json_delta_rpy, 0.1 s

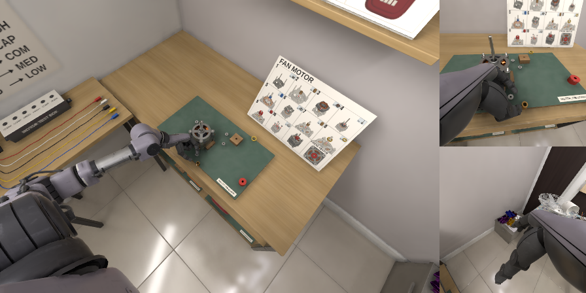R 403 -362 246, 31 13 -94, 38 -92 0, 96, tips 15 -12 123, 26 105 124, 5 106 125, -16 106 122, -40 102 103. L 385 367 61, 0 -58 -81, -98 -17 13, 14, tips 15 -26 124, 22 -66 126, 5 -44 74, -11 -40 66, -27 -38 60. Base. Head 43 63. Camera 206 43 833, 33 31 -89, 68 -73 0

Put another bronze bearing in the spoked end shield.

{"left": {"position": {"x": -0.9, "y": -4.6, "z": -7.9}}}
